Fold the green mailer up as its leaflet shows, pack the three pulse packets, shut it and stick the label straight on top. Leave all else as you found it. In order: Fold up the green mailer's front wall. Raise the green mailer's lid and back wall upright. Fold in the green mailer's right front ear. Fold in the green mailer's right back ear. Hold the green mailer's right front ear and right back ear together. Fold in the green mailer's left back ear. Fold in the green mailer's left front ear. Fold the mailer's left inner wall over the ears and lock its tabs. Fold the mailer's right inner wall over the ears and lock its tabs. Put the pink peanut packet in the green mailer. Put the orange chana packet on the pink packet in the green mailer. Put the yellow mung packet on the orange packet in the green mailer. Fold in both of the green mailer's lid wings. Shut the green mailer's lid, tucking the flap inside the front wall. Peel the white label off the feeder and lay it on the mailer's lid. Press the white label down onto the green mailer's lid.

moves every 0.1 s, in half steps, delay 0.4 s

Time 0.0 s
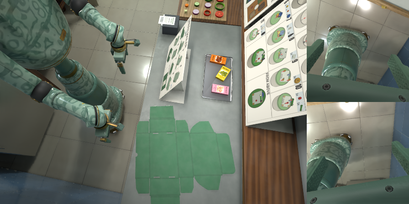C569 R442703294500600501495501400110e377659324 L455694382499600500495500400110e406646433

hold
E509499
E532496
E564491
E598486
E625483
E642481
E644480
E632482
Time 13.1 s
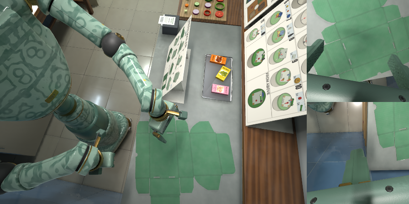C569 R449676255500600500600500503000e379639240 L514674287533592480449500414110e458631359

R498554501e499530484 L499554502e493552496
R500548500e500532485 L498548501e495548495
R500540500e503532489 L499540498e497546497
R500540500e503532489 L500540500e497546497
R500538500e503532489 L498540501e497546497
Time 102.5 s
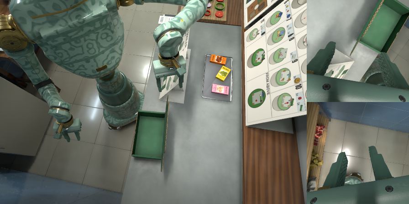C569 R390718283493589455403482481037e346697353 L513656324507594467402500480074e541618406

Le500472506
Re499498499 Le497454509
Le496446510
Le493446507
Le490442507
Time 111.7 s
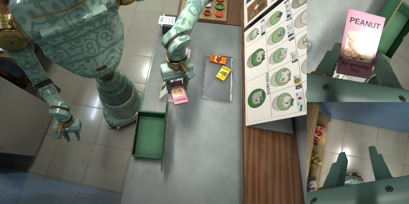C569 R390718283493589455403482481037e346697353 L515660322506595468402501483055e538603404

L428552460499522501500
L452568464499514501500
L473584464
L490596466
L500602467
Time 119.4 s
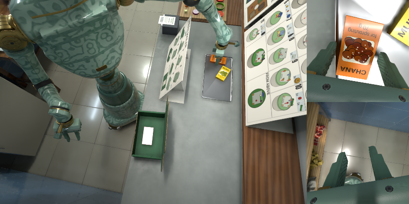C569 R390718283493589455403482481037e346697353 L600742420513599496469500405071e541640437

hold
hold
hold
L499494499499500499500
L493464502497500489500
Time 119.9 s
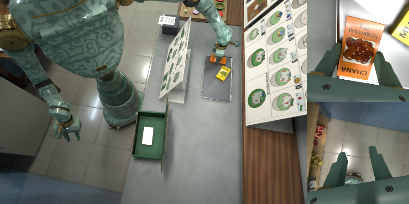C569 R390718283493589455403482481037e346697353 L600742420513599497469501405055e541641437

L483428506492500479500
L479432502491500481500
L486466501
hold
hold
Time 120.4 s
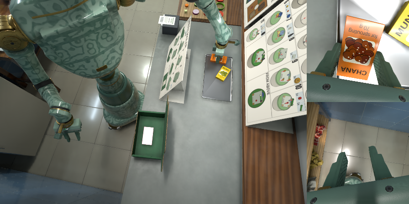C569 R391718283493589455403482481037e346697353 L599735420521598495469501405055e540632446

hold
hold
L497496500
hold
L499498499
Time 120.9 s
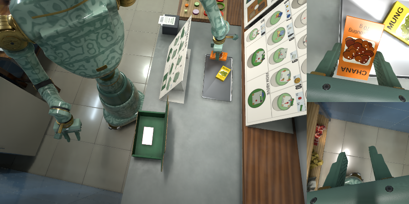C569 R391718283493589455403482481037e346697353 L597732420524597493469500405055e539629452

hold
hold
L496492499
L474462490
L454430479499500499500
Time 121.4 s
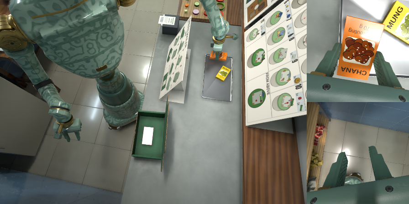C569 R391718283493589455403482481037e346697353 L597731420524597492469500405055e539629452

L448410471499504499500
L453404465501510501500
L462406456502514504500
L467410450503518506500
L463412446503522506500
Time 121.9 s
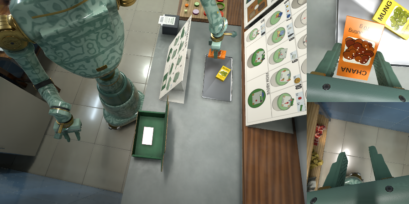C569 R390718283493589455403482481037e346697353 L589719416525596492468500405055e534624463

L455414442503526503500
L448418438503528500500
L447424437501528499500
L447428431501530501500
L448432427501532501500
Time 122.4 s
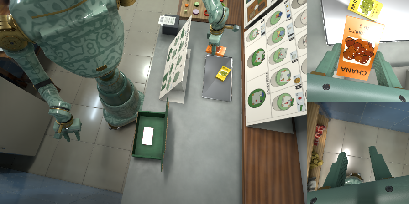C569 R391718283493589455403482481037e346697353 L579695403521597490452501412055e531622468

L449436420503532503500
L452440417503532503500
L452442414503534503500
L450444415503534503500
L445450418503532503500
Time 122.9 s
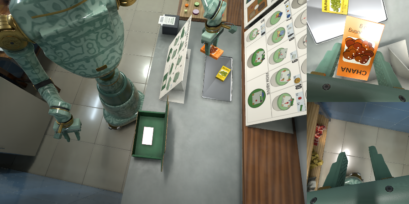C569 R390718283493589455403482481037e346697353 L566677385518597486430503428055e535621462

Re500500500 L435460426503530503500e519484430
L423470431503530503500
L414476437501528501500
L407482441501526501500
L405484441501526501500
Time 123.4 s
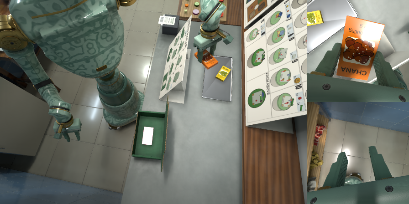C569 R391718283493589455403482481037e346697353 L551663363511598485412503452055e542620443

L406488440501526501500
L407492438502526504500
L409500437502524504500
L411508437500520503500
L414516434500518500500
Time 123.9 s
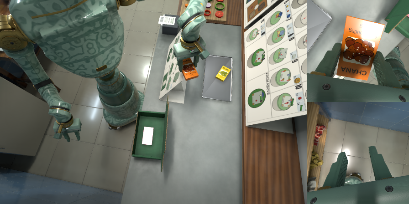C569 R390718283493589455403482481037e346697353 L528659347507599485403503475055e544616424

L416522432500518500500
L416524432500520503500
L417524434500520503500
L426532436499518501500
L437544439499516501500
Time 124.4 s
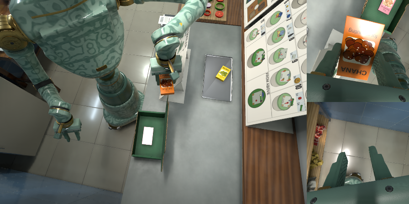C569 R390718283493589455403482481037e346697353 L504662329503599486400502494055e539615399

L457562441499510501500
L475576444
L490590449
L498596452
L501598452
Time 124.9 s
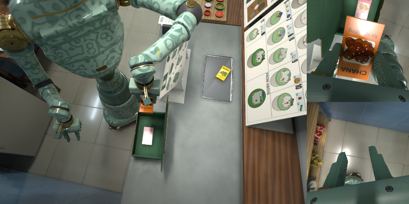C569 R390718283493589455403482481037e346697353 L486672313499599487400500509055e529621379

L501600452
L503602456
L503602462
L502604472
L502606483
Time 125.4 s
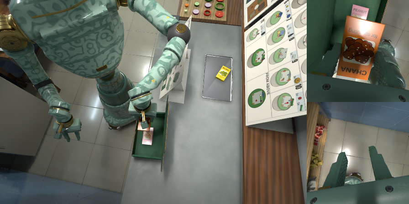C569 R390718283493589455403482481037e346697353 L484697299498599487400500509055e519637370

L504602493499500499500
L506596500
L504580501
L504564501
L506536503
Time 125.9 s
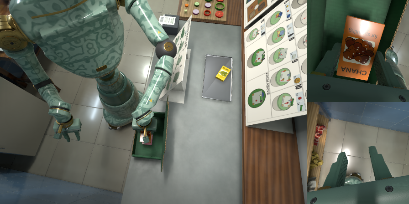C569 R390718283493589455403482481037e346697353 L484725292498599487400500509055e507652366

hold
hold
L501500501
hold
hold
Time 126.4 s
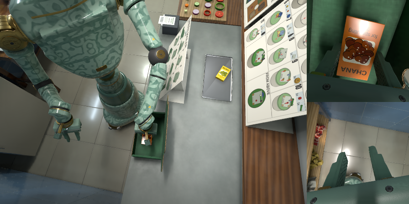C569 R390718283493589455403482481037e346697353 L485738292499599486400500509055e501659366

hold
hold
L501500501
L503500500
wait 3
L500500500
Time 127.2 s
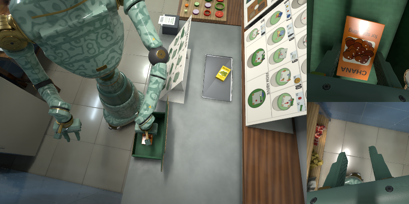C569 R390718283493589455403482481037e346697353 L485739292499599486400500509055e501659366

L500502500500500500512
hold
L499500501
hold
L500490500
L500446500
L501398501e551450504
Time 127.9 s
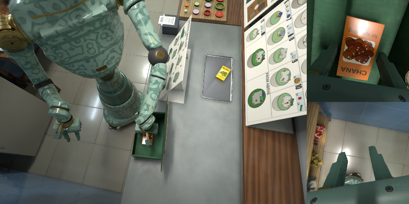C569 R390718283493589455403482481037e346697353 L485739292499599487400500509067e500659366

L502372507e558434505
L501370514
L499374524
L501376534
L502378545
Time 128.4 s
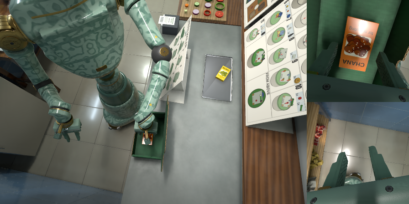C569 R390718283493589455403482481037e346697353 L485725292499599486400500509067e509650367

L502380551
L503384552
L509386555
L528400558503496500500
L549418562500490500500
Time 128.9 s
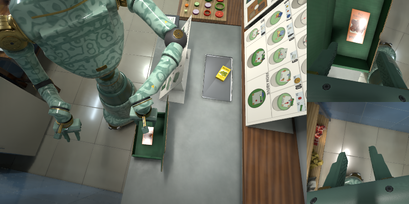C569 R390718283493589455403482481037e346697353 L485692301499599485400500509067e522633372

L573440568499486499500
L592456572499484499500
L602466573499482499500
L607472573499480499503
L609480571497480497500
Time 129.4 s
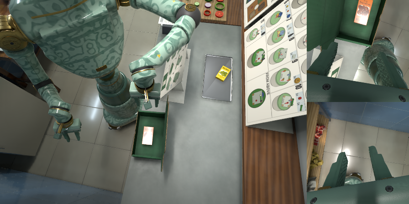C569 R390718283493589455403483481037e346697353 L492666315500599484400501505067e534618387

L610490570497478497500
L613500567497476497500
L614510565497474497504
L611518565497474497500
L606524566496474496500
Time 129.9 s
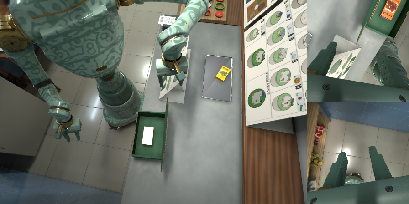C569 R390718283493589455403483481037e346697353 L519659334504598481401502488070e543616414

L596534573494472495500
L585546579494470495505
L571558585493468496500
L563566588493468496504
L560574588493470496500
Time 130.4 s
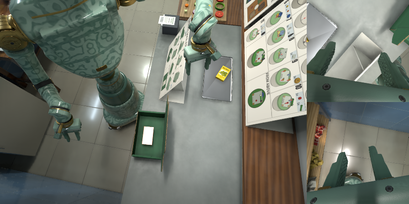C569 R390718283493589455403483481037e346697353 L549663352511597479407503465074e543621437

L561578581494472497506
L563582573497472500500
L567586566496472502508
L562592560496474502500
L556598557494476500512
